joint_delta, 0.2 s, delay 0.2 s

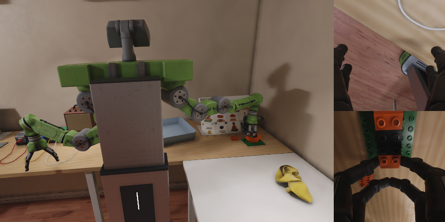R joints 68 50 30 13 139 123 -112, 307 -731 66, -2 11 -99, -100 -4 2, 24, tips 19 -19 146, 18 21 146, -18 5 140, -18 -4 140. L joints 79 -26 80 61 64 -153 106, 155 566 65, 0 0 -100, 51 -86 0, 126, tips 18 74 147, 18 -74 147, -18 -74 147, -18 74 147. Torso joints 656. Base. Camera -812 -100 673, 94 -6 -33, -8 -100 -4

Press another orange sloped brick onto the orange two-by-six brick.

R500500497502502497502505t500497501i500503501m500503501r500497501 B500500500
